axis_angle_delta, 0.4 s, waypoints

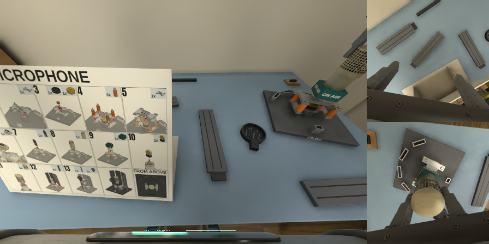R 451 -472 227, 1 0 -100, -94 -33 -1, 53. L 464 197 361, 18 -18 -97, -71 -70 0, 110. Base. Head 0 50. Camera 117 0 362, 64 0 -77, 0 -100 0

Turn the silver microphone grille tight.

right position: 0.0 0.0 0.1; rotation: 0.00 0.04 1.00 4.8; gripper: 4.9
left position: 0.0 0.0 0.0
base: 0.0 0.0 0.0
